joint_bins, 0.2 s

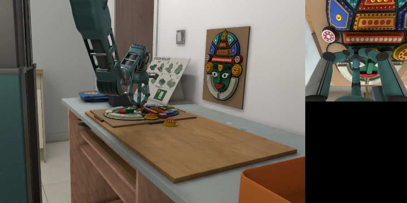R joints -57 24 97 11 -82 165, 325 416 64, 0 0 -100, -27 -96 0, 14, tips 0 -15 152, 13 8 152, -14 8 152. Torso joints 654. Base. Camera 67 -801 302, 25 95 -18, 97 -25 3

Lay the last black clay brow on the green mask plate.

127 125 128 127 132 126 1 128 128 128 128 128 128 128 128 128 128 128 128 128
